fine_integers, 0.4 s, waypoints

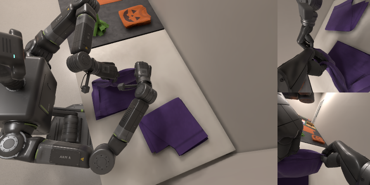R 541 130 971, -14 50 -86, 15 86 48, 0, tips 18 50 120, 21 60 127, 4 53 124, -13 50 122, -28 52 110. L 404 87 971, -8 26 -96, -100 0 8, 0, tips 15 -46 122, 26 -58 126, 4 -60 126, -13 -53 122, -27 -53 109. Base. Camera 509 -327 1682, 4 42 -91, 100 -7 2
54097,12965,97079,-1709,-28638,-7552,0,1818,5026,12034,2058,5973,12660,353,5333,12393,-1254,4991,12177,-2803,5163,10963,40388,8666,97124,-21084,21211,3617,0,1529,-4597,12156,2578,-5840,12591,383,-5972,12574,-1317,-5327,12242,-2715,-5344,10907,0,0,0

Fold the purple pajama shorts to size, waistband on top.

55850,7279,92477,-2061,-27854,-8696,0,2052,7441,10590,1968,3464,11547,455,4530,11986,-1254,4984,12178,-2793,5218,10963,42090,2923,92536,-20840,20552,4669,0,2009,-7403,10484,1946,-3732,11587,476,-4734,12001,-1282,-5221,12166,-2705,-5342,10908,0,-6,-5
